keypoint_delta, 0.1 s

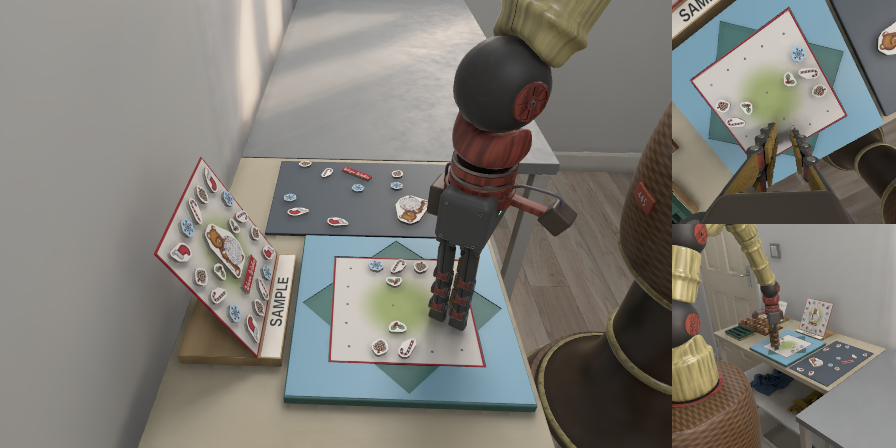R 147 456 418, 0 100 -1, 53 1 85, 22. Camera 495, 0 63 78, 100 0 0

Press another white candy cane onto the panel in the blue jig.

R498487508480501466521501535
